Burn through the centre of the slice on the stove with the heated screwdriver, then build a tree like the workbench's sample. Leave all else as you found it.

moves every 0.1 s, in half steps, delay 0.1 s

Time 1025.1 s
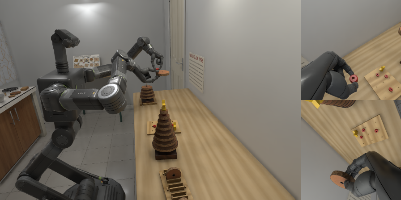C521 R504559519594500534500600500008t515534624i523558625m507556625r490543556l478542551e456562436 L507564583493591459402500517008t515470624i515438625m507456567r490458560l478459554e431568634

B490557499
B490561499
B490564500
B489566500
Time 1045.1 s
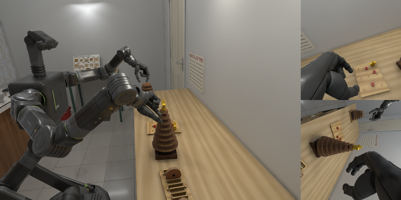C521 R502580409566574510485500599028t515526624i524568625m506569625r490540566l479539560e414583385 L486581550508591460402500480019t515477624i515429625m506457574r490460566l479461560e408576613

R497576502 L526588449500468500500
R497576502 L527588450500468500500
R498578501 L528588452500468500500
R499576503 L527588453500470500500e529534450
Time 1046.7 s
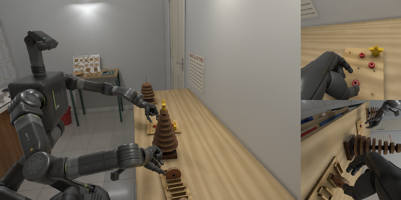C521 R502632409566574510485500599028t515526624i524568625m506569625r490540566l479539560e402605384 L497638531523592467418500443019t515477624i515429625m506457574r490460566l479461560e415601594

hold
hold
R499496503
L499496503
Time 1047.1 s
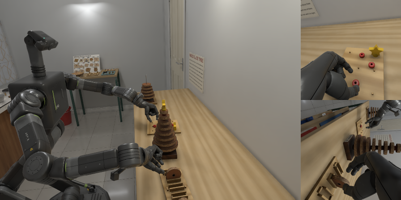C521 R502632409566575510485500599028t515526624i524568625m506569625r490540566l479539560e402605384 L497638531523592467418500443019t515477624i515429625m506457574r490460566l479461560e415601594

hold
hold
L497498504
hold
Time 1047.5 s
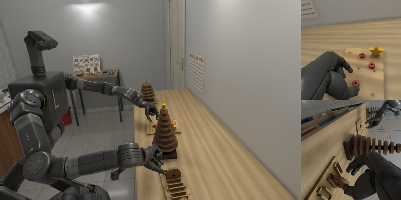C521 R502632409566575510485500599028t515526624i524568625m506569625r490540566l479539560e402605384 L498637531523592467418500443019t515477624i515429625m506457574r490460566l479461560e415601594

R502500503 L498504501
R511506508 L498516501
R521512509 L499526503
R526518511 L500532504
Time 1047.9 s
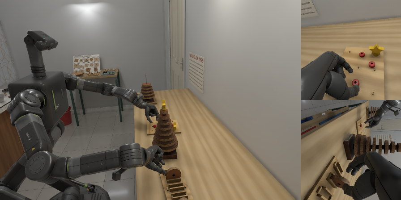C521 R505633410566574510485500599028t515526624i524568625m506569625r490540566l479539560e405605386 L498641531523592467418500443019t515477624i515429625m506457574r490460566l479461560e414602594

R524518510 L499532503
R518516508 L498528501
R514512504 L498520501
R511512503 L498514501499500498500
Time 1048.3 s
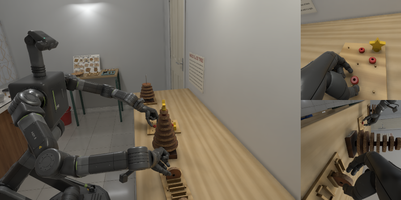C521 R510638411566575510485500599028t515526624i524568625m506569625r490540566l479539560e409606391 L498647532523592467418500443019t515477624i515429625m506457574r490460566l479461560e413605593

R506506503t500503500i500496500m500495500 L497510502t500496500i500505500
R502502503 L497506502t500490500i500510500
Ri500496500m500495500 L498502501t500497500i500503499r500500499
Rt500503501i500496500m500495500 Lt500492498i500506498m500500497r500500497l500500497
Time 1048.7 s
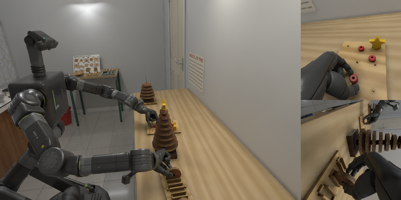C521 R511639411566575510485500599021t515528624i524564625m506564625r490540566l479539560e410606392 L498648531524591466418500443013t515474624i515435626m506457574r490460566l479461560e413606593

R501498502i500496500m500495500 Lt500492498i500506498l501500497
Rt499503500i500496500m500495500 Lm500500497r500500497
Rt499505500i500495500m500495500 L497500504500500500500m500500497r500500497l501499498
Rt500505500i500495500m500495500 Lm500500497l500500498
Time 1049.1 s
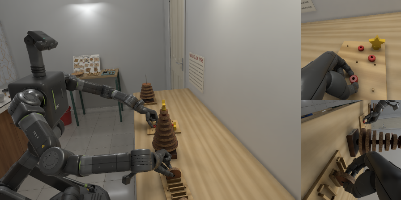C521 R511639412566575510485500599012t515531624i524559625m506558625r490540566l479539560e411606392 L498648531523591466418500443008t516471624i516439624m506457570r491460562l479461556e413606593

Rt500502500i500495500m500499500 Lt500494499m500500497r500500497l500500498
Rt500504499i499498500m500498499 Lm500500497l500500498
Rt501513496i499495498m500494497r500500498l500500498 Lm500500497r499499498l500499498
Rt502521492i498492496m499491495r500500497l501500497
